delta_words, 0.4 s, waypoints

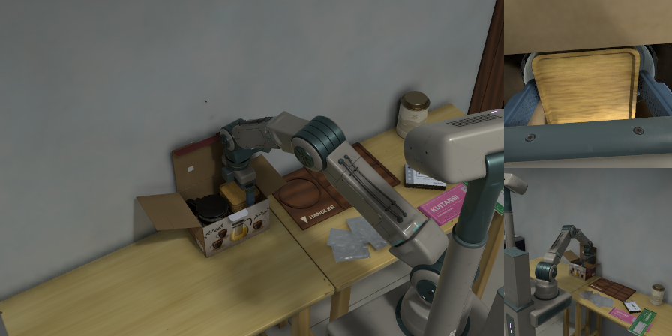R -76 1359 1297, 0 100 1, 52 1 -86, 103. Base. Camera 2214, -2 70 72, 100 3 0

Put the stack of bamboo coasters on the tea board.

R down 4 cw 1 B500500499
